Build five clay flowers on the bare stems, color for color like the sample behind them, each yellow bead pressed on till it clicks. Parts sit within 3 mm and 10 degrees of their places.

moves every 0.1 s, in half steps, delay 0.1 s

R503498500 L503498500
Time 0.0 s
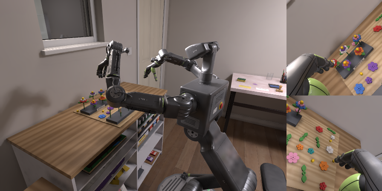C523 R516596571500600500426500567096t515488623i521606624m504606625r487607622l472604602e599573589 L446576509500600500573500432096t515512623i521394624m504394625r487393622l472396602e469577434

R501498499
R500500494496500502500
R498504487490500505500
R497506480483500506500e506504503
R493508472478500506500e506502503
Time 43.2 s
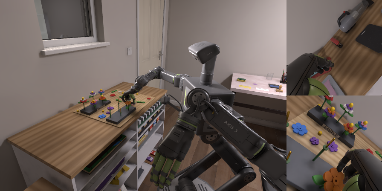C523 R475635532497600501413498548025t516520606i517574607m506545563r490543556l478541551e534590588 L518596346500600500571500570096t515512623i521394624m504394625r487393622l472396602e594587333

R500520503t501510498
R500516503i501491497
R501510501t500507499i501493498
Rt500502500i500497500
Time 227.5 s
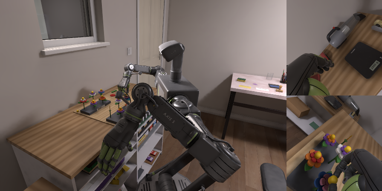C523 R468625550500600499462499407004t518533606i519559608m506544565r490542558l479541553e536595611 L478596357500600500571500571096t515512623i521394624m504394625r487393622l472396602e554587343

hold
R497500500
R497502500
R499504501
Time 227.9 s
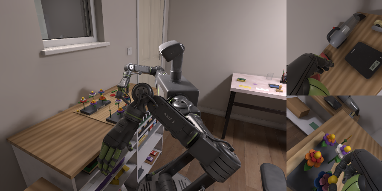C523 R467626550500600499462499407003t518533606i519559608m506544566r490542559l479540554e536595611 L478596357500600500571500571096t515512623i521394624m504394625r487393622l472396602e554587343

R499504501
R499506501
R500508500
hold
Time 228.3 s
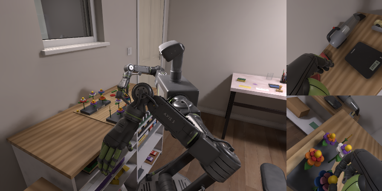C523 R467627550500600499462499407003t518533606i519559608m506544566r490542559l479540554e536595611 L478596357500600500571500571096t515512623i521394624m504394625r487393622l472396602e554587343

hold
hold
R499502501t500504499i500495498m500500501
Rt500503499i500496499m500500501
R500502500t500501500i500499500m500500499
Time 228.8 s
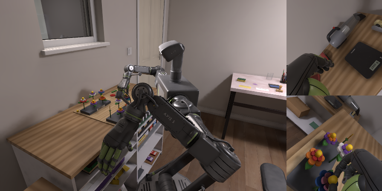C523 R467627550500600499462499407003t518533606i518559608m506544566r490542559l479540554e536595611 L478596357500600500571500571096t515512623i521394624m504394625r487393622l472396602e554587343

Rt500499500i500501500m500500499
Rt500497500i500503500
Rt500496500i500504499
hold
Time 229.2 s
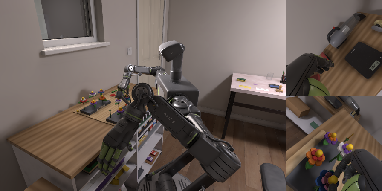C523 R467628550500600499462499407006t518532607i518560608m506544566r490542559l479540554e537595611 L478596357500600500571500571096t515512623i521394624m504394625r487393622l472396602e554587343

Rt500499500i500503500m500500503r500500502l500500502
Rm500500506r500499505
Rm500500506
Rm500500505r500498503l500500502
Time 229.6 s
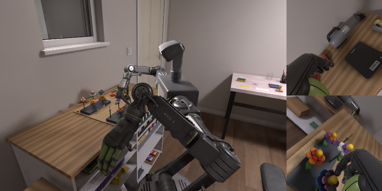C523 R467628550500600499462499407010t518529607i518564608m506544569r490542561l478540555e537595611 L478596357500600500571500571096t515512623i521394624m504394625r487393622l472396602e554587343

Rr500500502
Ri499500500r500500502l500500502
hold
hold
R499490499l500499501
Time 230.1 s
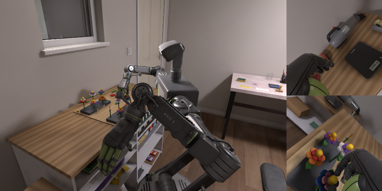C523 R467628550500600499462499407010t518529607i518565608m507544574r490541566l478540558e537595611 L478596357500600500571500571096t515512623i521394624m504394625r487393622l472396602e554587343

R500480500
R501476499
R504480496m500500501l501500501
R504488496
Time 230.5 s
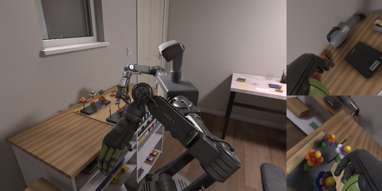C523 R468625550500600499462499407010t518529607i518565608m507544574r490541566l478539559e536595611 L478596357500600500571500571096t515512623i521394624m504394625r487393622l472396602e554587343

hold
hold
Rt500505500i501495500
hold
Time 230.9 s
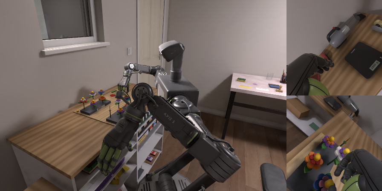C523 R468623549500600499462499407010t518529607i518565608m507544574r490541566l479540559e536595611 L478596357500600500571500571096t515512623i521394624m504394625r487393622l472396602e554587343

Ri501495500
Ri500495500
Rt499501500i500495500
Rt499502500i500495500
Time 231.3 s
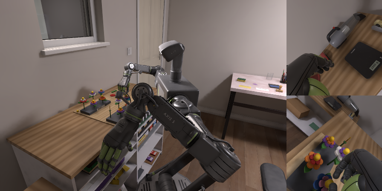C523 R468623549500600499462499407001t518534607i518558608m507544574r490541566l479540559e536595611 L478596357500600500571500571096t515512623i521394624m504394625r487393622l472396602e554587343

Rt500503500i501495500
Rt500503500i500496500
Rt500503500i500497500
Rt500504500
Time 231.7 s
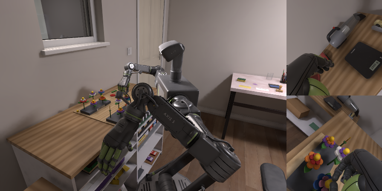C523 R468623549500600499462499407000t517537607i519552608m507544574r490541566l479540559e536595611 L478596357500600500571500571096t515512623i521394624m504394625r487393622l472396602e554587343

Rt500504499
R499500501t500502499i500499499
R499502501t501502498i501497498m500500499r500500499l500500499
Rm500500497r500500497l500500498
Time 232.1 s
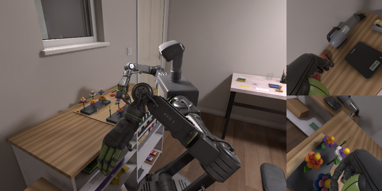C523 R468623549500600499462499407000t517540607i519552608m507544574r490541566l479540559e536595611 L478596357500600500571500571096t515512623i521394624m504394625r487393622l472396602e554587343

R499504499l500500497
R499506499t500502499m500500497r500500497
R500508500m500500497r500500498l500500498
R500514500t500503498i500496498
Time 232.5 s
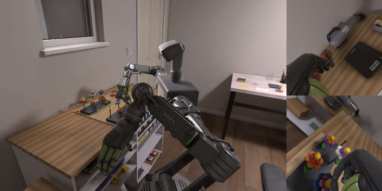C523 R468624549500600499462499407000t518540606i520551607m507544571r490540562l479540556e536595611 L478596357500600500571500571096t515512623i521394624m504394625r487393622l472396602e554587343

R500520500t501507497i501493497m500500497r499501498l500501498
R500522503501500499500t501509496i501492496m500500497r500500497l500501498
R500524503m500500497r500500497l501501498
R500524503m500500497r500501497l500501498
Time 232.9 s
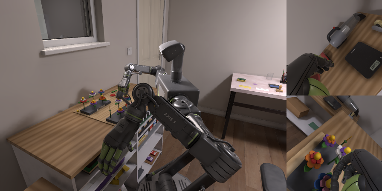C523 R468625549499600499462499408000t518540604i521550605m507544567r490541560l478541554e536595611 L479596357499600500571500571096t515512623i521394624m504394625r487393622l472396602e554587343

Rm500500497l500501498
Rm500501498r500501498l500501498
Rm500501498r500501498
hold
R500516503t501504499i499497499m500500502r500500501l501499501
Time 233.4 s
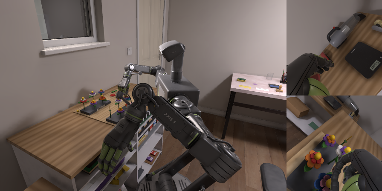C523 R468625549499600499462499408000t518540604i521550605m507545563r490542556l478542551e536595611 L479596357499600500571500571096t515512623i521394624m504394625r487393622l472396602e554587343

R500510503t500496502i498506502m500499506r500499504l501499503
R500502503t500490503i497514503m500497509r500498508l501498507
R499494501t500492503i498511503m500499508r500499505l500498506
R499486501t500487503i497513502l500499504
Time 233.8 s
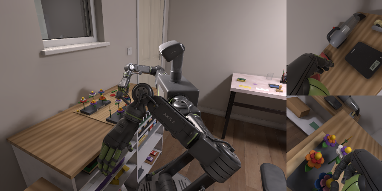C523 R468625549500600500462500407001t517535605i519559607m507542571r490540562l479540556e536594611 L478596357500600500571500571096t515512623i521394624m504394625r487393622l472396602e554587343

R499480501500502500500t500493501i499506500r500500502
R495478511500508500500t500497500l500500501
R491482524500516500500r500500502
R484490540500524500500e516514498
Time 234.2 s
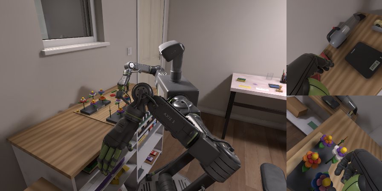C523 R467621551500600500458500409013t517527607i517567607m507543574r490540565l479539559e536594611 L478596357500600500571500571096t515512623i521394624m504394625r487393622l472396602e554587343

R480496550500530500500e518518498
R475500556500534500500
R475506559500536500500
R475508559501538501500
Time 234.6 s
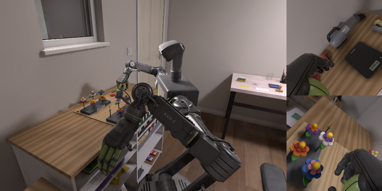C523 R463621562500600499439499421013t517527607i517567607m507543574r490540565l479539559e539597610 L478596357500600500571500571096t515512623i521394624m504394625r487393622l472396602e554587343

R476510560501538501500
R476512560500536500500
R474512560500536500500
R474512560503538500500
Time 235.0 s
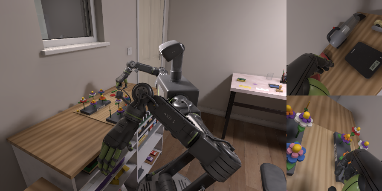C523 R458623575500600499419499441013t517527607i517567607m507543574r490540565l479539559e544598610 L478596357500600500571500571096t515512623i521394624m504394625r487393622l472396602e554587343

R475514559503538500500e504506498
R475514559500538500500
R475516559500538500500
R476516560501538501500
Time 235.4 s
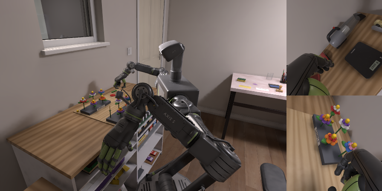C523 R452626587500600500406500466013t517527607i517567607m507543574r490540565l479539559e545599610 L478596357500600500571500571096t515512623i521394624m504394625r487393622l472396602e554587343

R476516560501536501500
R475516559500536500500
R475518559501538499500
R475520559501538499500
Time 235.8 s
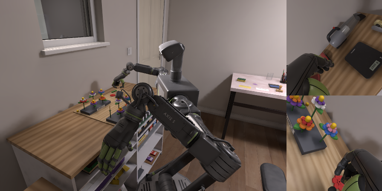C523 R447630600500600500400500493013t517527607i517567607m507543574r490540565l479539559e545598610 L478596357500600500571500571096t515512623i521394624m504394625r487393622l472396602e554587343

R475520559501536501500
R475518559501536501500e480502501
R475518559500538500500e479498502
R475520559500538500500e476490502
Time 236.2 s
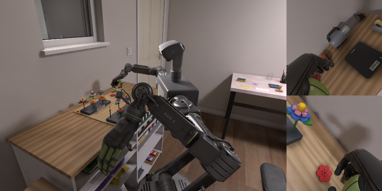C523 R442635613500600500402500521013t517527607i517567607m507543574r490540565l479539559e542597610 L478596357500600500571500571096t515512623i521394624m504394625r487393622l472396602e554587343

R478524559501538499500e472492501
R475522559503538500500e469490501
R475522559501536501500
R478526559500536500500
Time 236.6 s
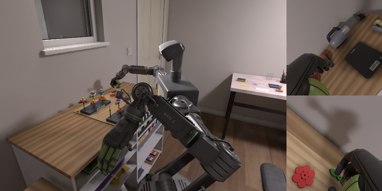C523 R437640626501600500412500547013t517527607i517567607m507543574r490540565l479539559e536595611 L478596357500600500571500571096t515512623i521394624m504394625r487393622l472396602e554587343

R478526556500536500500
R480526547501530499500
R484522537503524500500
R491518524501516501500
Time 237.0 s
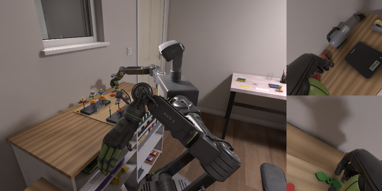C523 R433645638501600500426501567013t517527607i517567607m507543574r490540565l479539559e527592610 L478596357500600500571500571096t515512623i521394624m504394625r487393622l472396602e554587343

R496514513500510500500
R497506506
hold
R501500499
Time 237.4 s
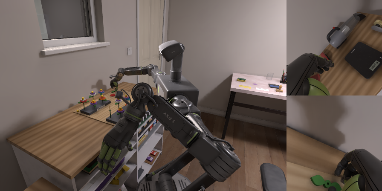C523 R431648641501600500430501572013t517527607i517567607m507543574r490540565l479539559e524591610 L478596357500600500571500571096t515512623i521394624m504394625r487393622l472396602e554587343

hold
hold
R501506499
R501514499
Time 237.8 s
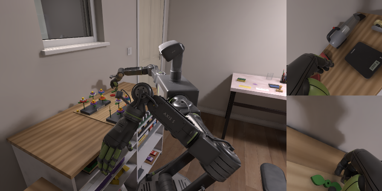C523 R432649641501600500430500571013t517527607i517567607m507543574r490540565l479539559e524591610 L478596357500600500571500571096t515512623i521394624m504394625r487393622l472396602e554587343

R501520499
R499522499
R499518499
R500512500
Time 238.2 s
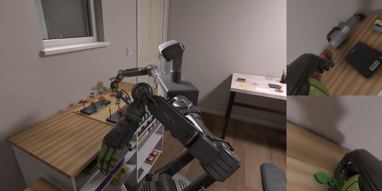C523 R432653640501600500430501571013t517527607i517567607m507543574r490540565l479539559e523591610 L478596357500600500571500571096t515512623i521394624m504394625r487393622l472396602e554587343

R500508500
R501506499
hold
hold
Rt500505500i500496501
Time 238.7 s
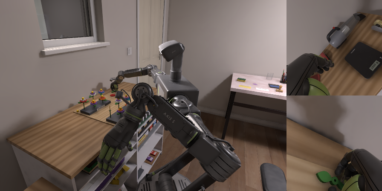C523 R432655640501600500430500571013t517527606i518567607m507543574r490540565l479539559e523591610 L478596357500600500571500571096t515512623i521394624m504394625r487393622l472396602e554587343

hold
Ri500496501
Ri500495500
Rt500501500
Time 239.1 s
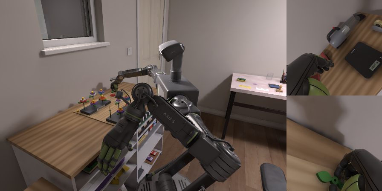C523 R432655640501600500430500571006t517532606i518562608m507543574r490540565l479539559e523591610 L478596357500600500571500571096t515512623i521394624m504394625r487393622l472396602e554587343

Rt500502500i500495500
Rt500498500i500499500
Rt500501499i500498499m500500499r500500499l500500499
Rt501502498m500500497r500500497l500500497
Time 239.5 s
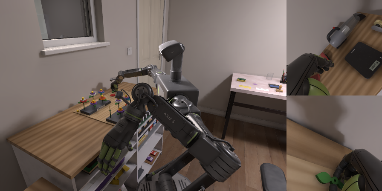C523 R432655640501600500430500571005t517532606i518559607m507543573r490540565l479539559e523591610 L478596357500600500571500571096t515512623i521394624m504394625r487393622l472396602e554587343

Rt501504498i501497499l501500497
Rm500500497r500500497
Ri500496499m500500497r500500497l501501498
Ri500496499m500500497l500500498
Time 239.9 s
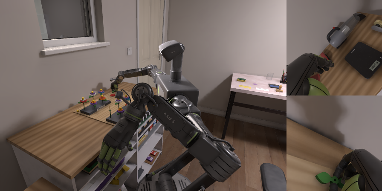C523 R432655641501600500430500571003t518534605i519559607m507543570r491540562l479539556e523591610 L478596357500600500571500571096t515512623i521394624m504394625r487393622l472396602e554587343

Rm500500497r499500497l500500498
R500492500m500500497r499501498l500501498
R501482496
R502468480501500501500
